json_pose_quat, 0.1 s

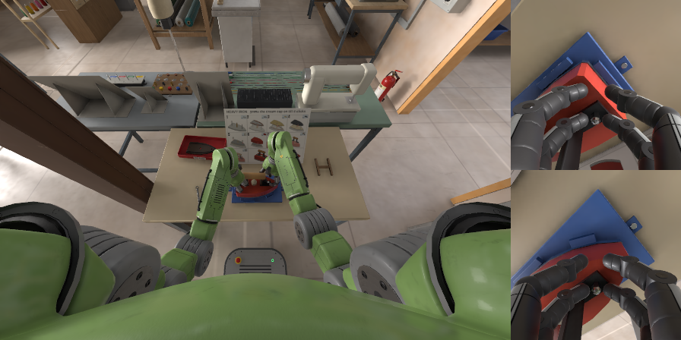R 470 -73 89, -9 7 -99, -64 -77 1, 15, tips 18 -15 147, 18 15 147, -18 16 146, -18 -15 146. L 442 84 89, 9 -8 -99, 64 76 0, 17, tips 18 16 146, 18 -17 147, -18 -16 147, -18 16 146. Base. Head 0 60. Camera 100 0 827, 50 0 -87, 0 -100 0
{"right": {"position": [0.470, -0.073, 0.089], "rotation": [0.015, -0.938, 0.342, 0.056], "gripper": 0.015, "thumb": [0.018, -0.015, 0.147], "index": [0.018, 0.015, 0.147], "middle": [-0.018, 0.016, 0.146], "ring": [-0.018, -0.015, 0.146]}, "left": {"position": [0.442, 0.084, 0.089], "rotation": [0.055, 0.342, 0.938, -0.020], "gripper": 0.017, "thumb": [0.018, 0.016, 0.146], "index": [0.018, -0.017, 0.147], "middle": [-0.018, -0.016, 0.147], "ring": [-0.018, 0.016, 0.146]}, "base": [0.000, 0.000, 0.000], "head": [0.001, 1.049]}

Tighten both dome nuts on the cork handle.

{"right": {"position": [0.472, -0.071, 0.087], "rotation": [0.016, -0.960, 0.275, 0.055], "index": [0.018, 0.016, 0.147], "middle": [-0.018, 0.016, 0.147], "ring": [-0.018, -0.015, 0.147]}, "left": {"position": [0.441, 0.083, 0.088], "rotation": [0.056, 0.272, 0.961, -0.016], "gripper": 0.016, "index": [0.018, -0.016, 0.147], "middle": [-0.018, -0.016, 0.146]}, "head": [0.001, 1.047]}
